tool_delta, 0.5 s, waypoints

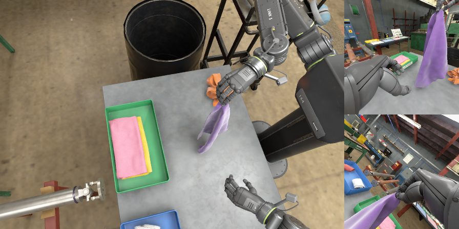R 188 582 274, -44 83 -35, -64 -56 -53, 0, tips 12 33 104, 17 43 106, 4 39 105, -11 38 102, -24 40 91. L 264 748 65, 2 75 66, 97 14 -19, 38, tips 13 -14 105, 18 -64 105, 4 -65 105, -11 -65 102, -23 -67 92. Base. Camera 1809, 5 93 37, 100 -6 0

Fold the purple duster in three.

R497564518490498504500t502516493i500489495m501496498r500500500 L478476495506516489501t500500500m500500500r500500500l500500500 B500500500
